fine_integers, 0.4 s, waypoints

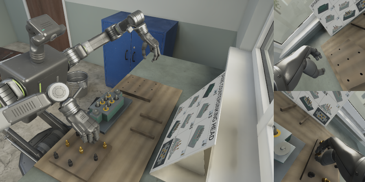R 543 -192 48, 0 0 -100, 100 -4 0, 7, tips 15 34 125, 24 55 126, 7 56 126, -10 40 65, -21 39 59. L 563 345 164, 0 0 -100, -100 4 0, 37, tips 15 -21 124, 24 -72 125, 6 -73 125, -10 -40 66, -21 -39 60. Base. Camera 875 -550 633, -31 74 -60, 91 42 5
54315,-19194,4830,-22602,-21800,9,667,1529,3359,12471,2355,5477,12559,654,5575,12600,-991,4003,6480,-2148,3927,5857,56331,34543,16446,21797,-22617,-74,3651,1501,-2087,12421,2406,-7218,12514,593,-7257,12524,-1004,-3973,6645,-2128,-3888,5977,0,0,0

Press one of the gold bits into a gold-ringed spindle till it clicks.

54300,-19189,8880,-22603,-21800,-2,0,1583,4282,12169,2284,5135,12375,553,4975,12300,-987,3992,6084,-2002,3894,5442,56327,34550,16452,21797,-22618,-68,3633,1557,-2096,12419,2427,-7225,12582,529,-7194,12545,-1004,-3944,6588,-2085,-3919,5906,-6,-12,-2
